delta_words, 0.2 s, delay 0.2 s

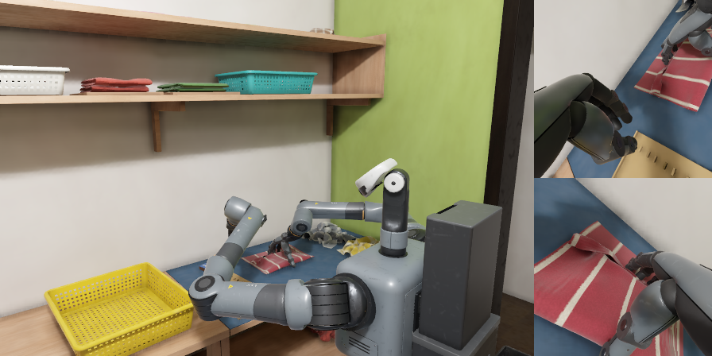R 53 649 1482, -1 100 2, -59 -2 81, 96, tips 17 -25 116, 30 118 116, 6 119 118, -19 117 115. L -105 532 1320, -2 100 8, 14 9 -99, 19, tips 17 -29 124, 25 -64 125, 6 -64 124, -14 -64 121. Base. Camera 663, 0 20 98, 100 2 0

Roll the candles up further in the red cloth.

R near 1 tipleft 1t500499500i499496503m500497502r500494504 L right 0t500500500i500499500m500500500r500500500 B500500500
